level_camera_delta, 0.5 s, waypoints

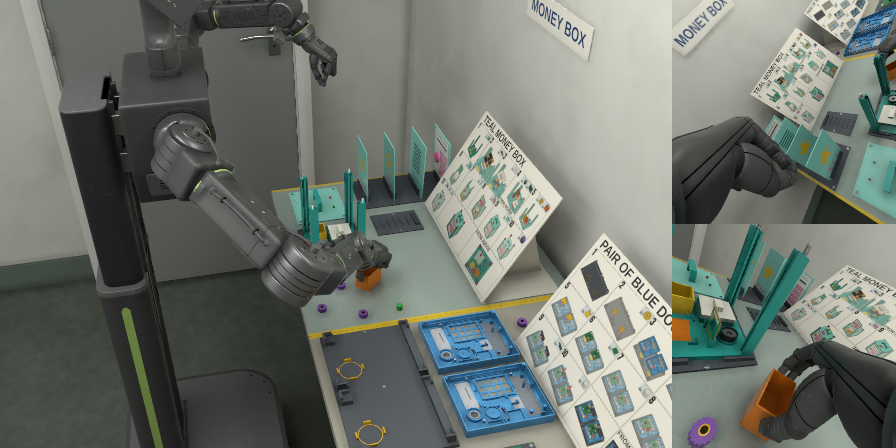R 58 1048 1302, -3 97 24, 61 -18 77, 50, tips 12 7 104, 20 70 105, 5 70 105, -8 35 47, -18 35 43. L -45 774 1732, 1 100 0, -95 0 30, 0, tips 11 -33 104, 16 -40 105, 5 -37 59, -8 -34 52, -18 -33 47. Base. Camera 1092, -1 58 82, 100 2 0

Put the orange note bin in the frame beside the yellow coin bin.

R488371514501489500486t501517499i499492499m500492498r500500500l501499501 L500500500t501497500i500499500m500500500r500500500l500500500 B500500500
